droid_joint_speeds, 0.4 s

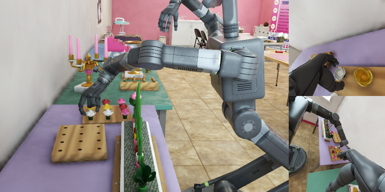R joints 37 110 15 110 145 -89 -27, 291 -330 396, 0 0 -100, 50 86 0, 96, tips 15 -12 123, 21 106 124, 4 106 125, -13 107 122, -28 104 102. L joints 105 0 -116 60 70 -83 111, 654 48 54, 3 4 -100, -69 -72 -5, 57, tips 15 -11 124, 23 -84 126, 6 -82 125, -10 -40 66, -22 -39 60. Torso joints 181. Base. Camera 385 1259 501, 2 -96 -29, -100 -3 3

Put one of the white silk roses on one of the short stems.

[0.00, 0.00, 0.00, 0.00, 0.00, 0.00, 0.00, 0.00, 0.000, 0.000, 0.000, 0.000, 0.000, 0.000, 0.000, 0.000, 0.000, 0.000, 0.000, 0.000, 0.000, 0.000, 0.000, -0.10, -0.04, -0.03, -0.07, -0.07, 0.04, 0.03, 0.76, 0.000, -0.030, 0.000, 0.000, 0.041, 0.000, 0.000, 0.040, 0.000, 0.000, 0.000, 0.000, 0.000, 0.000, 0.000, 0.000, 0.000, 0.000, 0.000]
